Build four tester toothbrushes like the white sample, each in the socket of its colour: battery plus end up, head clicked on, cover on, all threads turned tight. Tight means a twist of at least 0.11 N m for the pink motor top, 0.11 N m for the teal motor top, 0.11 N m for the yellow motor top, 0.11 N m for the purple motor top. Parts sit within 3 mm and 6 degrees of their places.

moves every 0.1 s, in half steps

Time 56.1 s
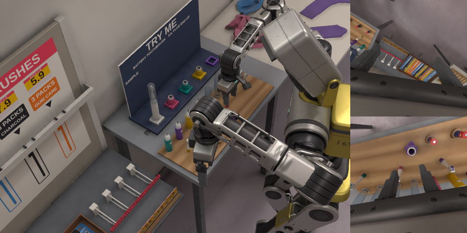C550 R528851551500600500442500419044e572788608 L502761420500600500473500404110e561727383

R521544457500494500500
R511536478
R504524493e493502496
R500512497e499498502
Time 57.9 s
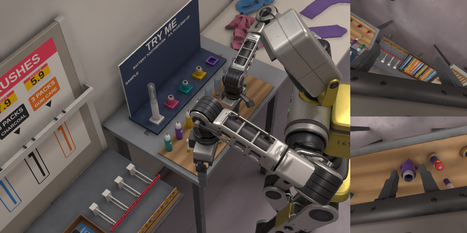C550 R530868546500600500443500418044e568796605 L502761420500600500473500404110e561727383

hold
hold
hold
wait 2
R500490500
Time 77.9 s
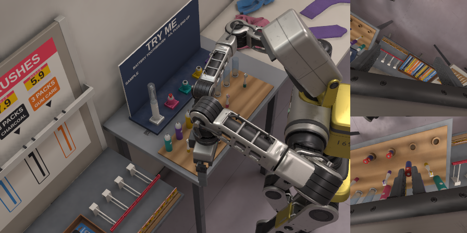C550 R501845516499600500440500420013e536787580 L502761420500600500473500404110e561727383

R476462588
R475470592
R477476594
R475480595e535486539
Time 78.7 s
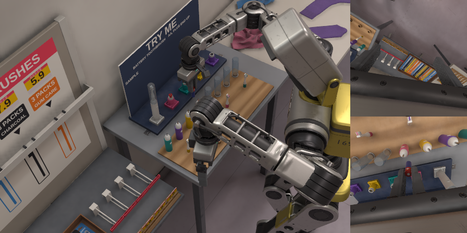C550 R490835558500600500440500420013e551782597 L502761420500600500473500404110e561727383

R474506597e521502516
R475512595e515502510
R478522592
R479532585
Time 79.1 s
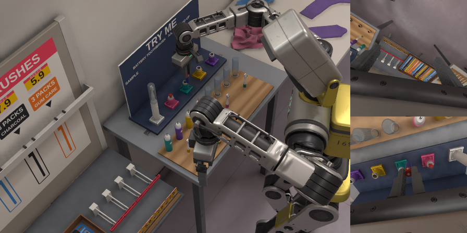C550 R485838579500600500440500420013e554783599 L502761420500600500473500404110e561727383

R482540566
R487544545
R494536522
R499524507
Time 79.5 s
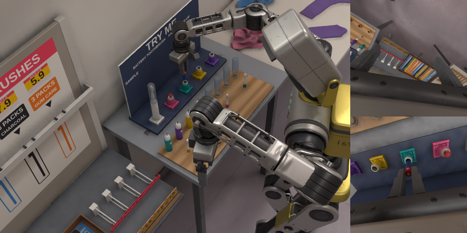C550 R482847590500600500440500420013e554787599 L502761420500600500473500404110e561727383

R499512502
hold
hold
hold
R501508498
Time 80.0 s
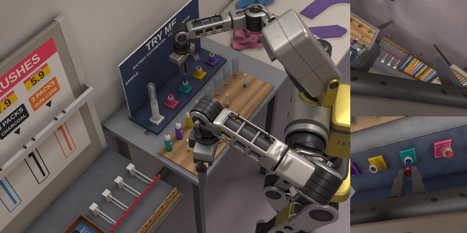C550 R482848590500600500440500420013e554788599 L502761420500600500473500404110e561727383

R501514498
R500518500
R500518500
R500520500
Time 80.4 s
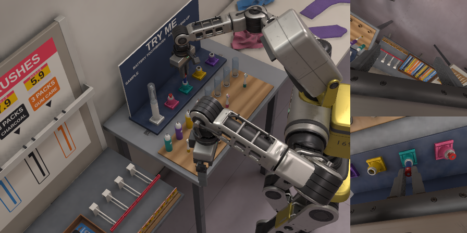C550 R482852590500600500440500420013e554790598 L502761420500600500473500404110e561727383

R500520500
R500514500
hold
hold
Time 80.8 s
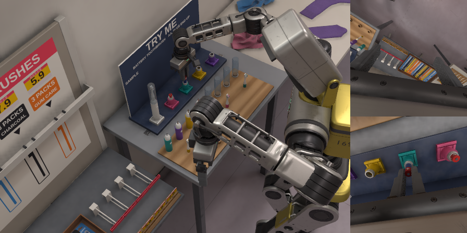C550 R482855590500600500440500420013e554791598 L502761420500600500473500404110e561727383

hold
R500520500
R500536500
R500530500
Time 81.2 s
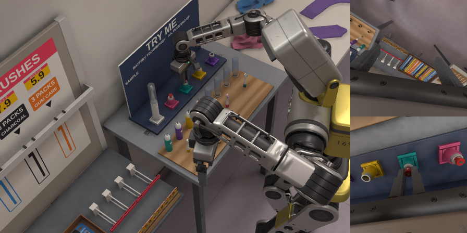C550 R482860590500600500440500420013e553793598 L502761420500600500473500404110e561727383

R500514500500500500516
hold
hold
hold
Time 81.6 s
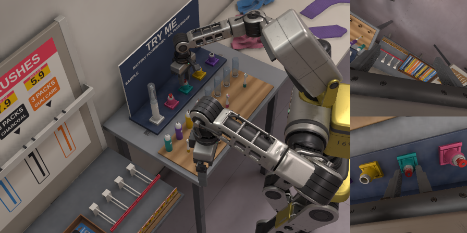C550 R482861590500600500440500420029e553794597 L502761420500600500473500404110e561727383

hold
hold
R504492498
R509482492e506482508
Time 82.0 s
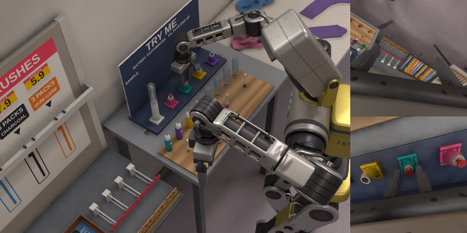C550 R483859590500600500440500420029e554793598 L502761420500600500473500404110e561727383

R517468483e517476514
R526456470
R536450452
R544450438
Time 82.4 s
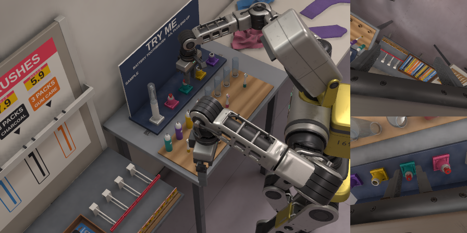C550 R490850581500600500440500420029e558788601 L502761420500600500473500404110e561727383

R545460425
R542472415
R542484409
R541494408
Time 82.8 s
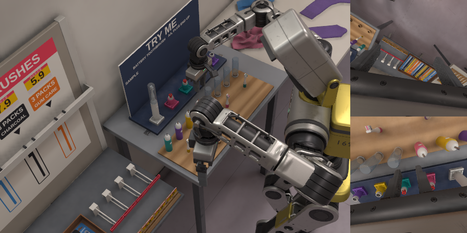C550 R499844562499600501440500420029e560786603 L502761420500600500473500404110e561727383

R536504407e478500486
R535512406e470504479
R533518407e466508475
R531524407e460516467
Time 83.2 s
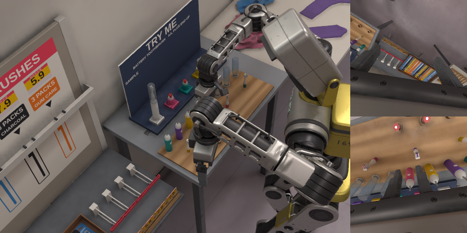C550 R507847542500600501440500420029e554787598 L502762420500600500473500404110e561727383

R528528410e458520463
R528534413e459520462
R525536426
R517532444
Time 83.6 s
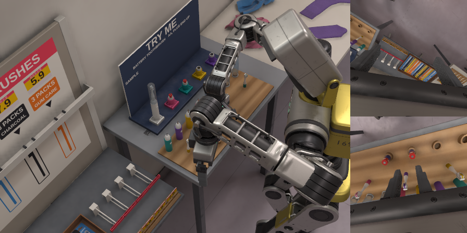C550 R512855524500600501440500420029e544792590 L502761420500600500473500404110e561727383

R512526465
R506518481
hold
hold
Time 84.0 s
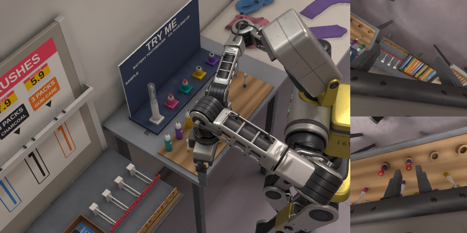C550 R514858520500600500440500420029e542795586 L502761420500600500473500404110e561727383

hold
hold
R499506502
R499514502
R499524502
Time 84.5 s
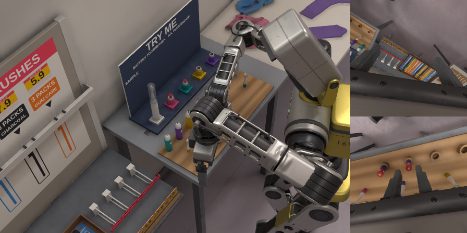C550 R513860521500600500440500420029e542795586 L502761420500600500473500404110e561727383

R500530500
R500528500
R498518499
hold
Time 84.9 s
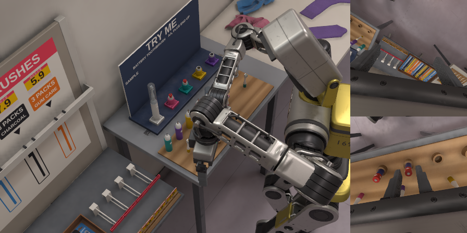C550 R513865520500600500440500420029e542798586 L502761420500600500473500404110e561727383

R500502500
R502500501500500500481
hold
R500500500
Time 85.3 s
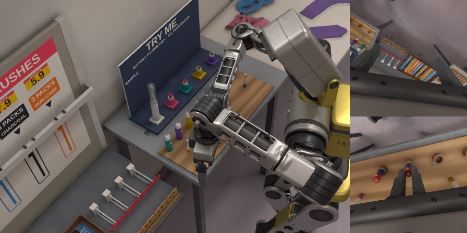C550 R513865521500600500440500420014e542799586 L502761420500600500473500404110e561727383

hold
hold
R500500500500500500497
R500500500500500500497
R500500500500500500506
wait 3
R500490500
R500478500
R500456500
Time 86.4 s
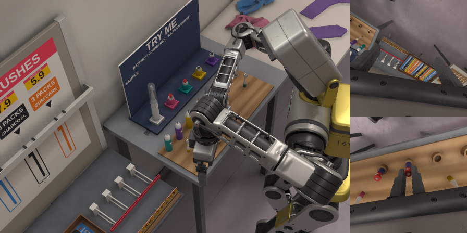C550 R513863521500600500440500420013e542798586 L502761420500600500473500404110e561727383

R499438504e501464511
R493428529e513456525
R489428555e528456538
R487438576
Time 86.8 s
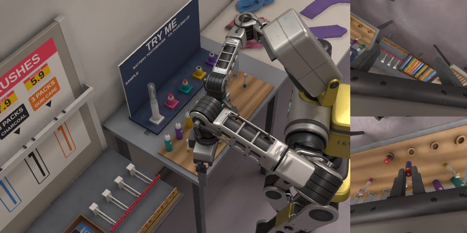C550 R512848527500600500440500420013e545789591 L502761419500600500473500404110e561727383

R485452587
R484462595
R481470598
R480476599
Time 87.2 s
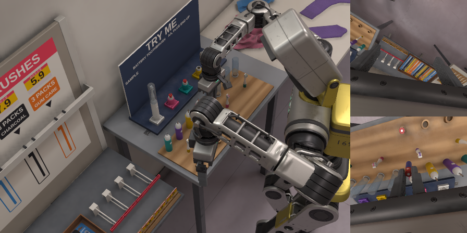C550 R509839547500600500440500420013e557784601 L502761420500600500473500404110e561727383

R481482600
R483486602
R481490600e537492522
R481496600e532494515
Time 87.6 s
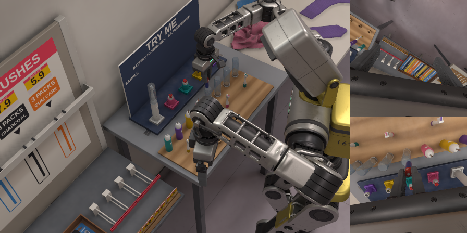C550 R505835570500600500440500420013e567783606 L502761420500600500473500404110e561727383

R481500600e525498511
R481506600e519500509
R481512600
R483520599
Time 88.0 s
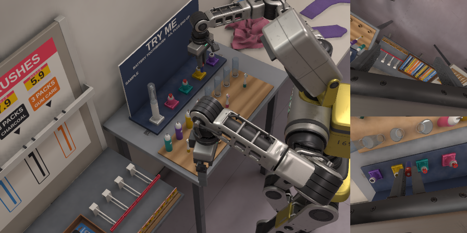C550 R500836592500600500440500420013e571783608 L502761420500600500473500404110e561727383

R483530592
R486540573
R491546550
R493538526
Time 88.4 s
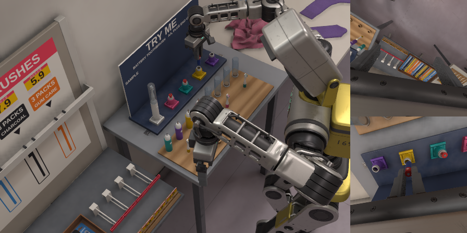C550 R498845609500600500440500420013e570786608 L502761420500600500473500404110e561727383

R498526509
R499512502
R500504500
hold
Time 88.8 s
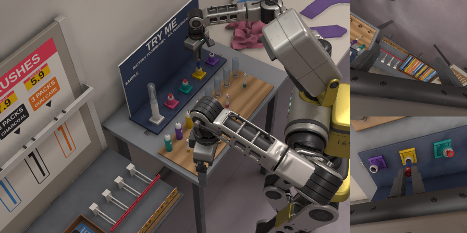C550 R497848610500600500440500420013e569788607 L502761420500600500473500404110e561727383

hold
R501506498
R500514497
R500516500
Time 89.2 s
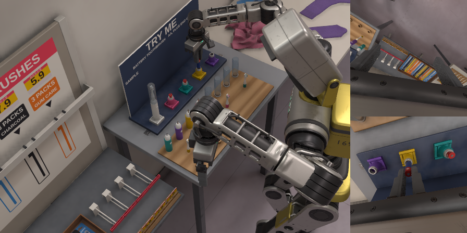C550 R497850610500600500440500420013e569788607 L502761420500600500473500404110e561727383

R500516500
R500520500
R500522500
R500514500
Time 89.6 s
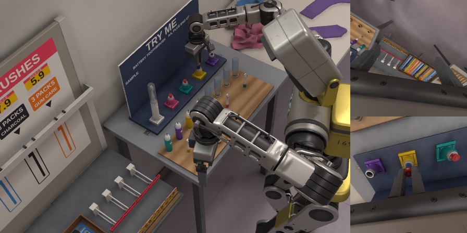C550 R497855610500600500440500420013e569790607 L502761420500600500473500404110e561727383

hold
hold
R500520500
R500538500e497506497
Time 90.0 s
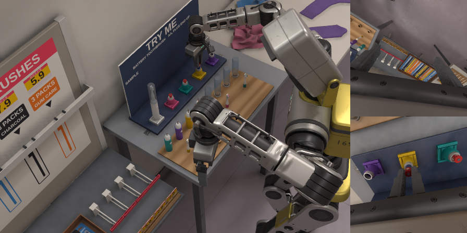C550 R498858610500600500440500420013e569791607 L502761420500600500473500404110e561727383

R500530500
R498510499500500500516
hold
hold
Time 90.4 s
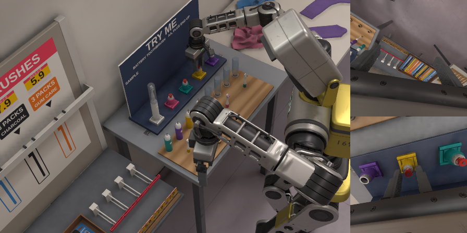C550 R497860610500600500440500420029e568791606 L502761420500600500473500404110e561727383

hold
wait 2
R505494497
R512486489
R522472474
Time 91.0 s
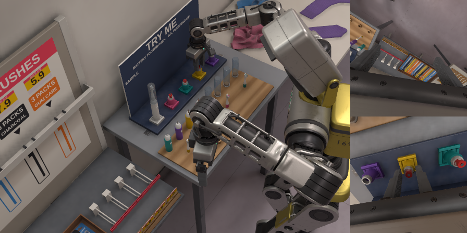C550 R499859609500600500440500420029e569791607 L502761420500600500473500404110e561727383

R531462461
R540458442
R542460425
R539466412
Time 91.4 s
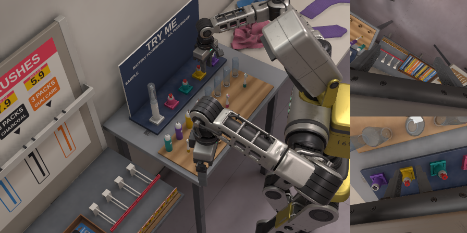C550 R507850596500600501440500420029e577788610 L502761420500600500473500404110e561727383

R538472405
R533480404
R530488402e489494498
R527494399e473494492
